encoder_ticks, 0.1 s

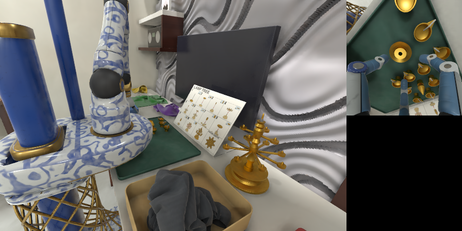R joints -61 29 7 138 -21 16 66, 181 273 857, 3 -4 -100, 93 36 1, 75, tips 0 -46 146, 39 23 146, -40 23 146. Torso joints 575. Base. Camera -2 -592 1255, 45 80 -39, 88 -48 4
1351,2375,2131,3614,1813,2235,2803,75,0,-46,146,39,23,146,-40,23,146,575,0,0,2048

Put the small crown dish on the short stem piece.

1383,2386,2181,3619,1742,2211,2942,75,0,-46,146,40,23,146,-40,23,146,575,0,0,2048
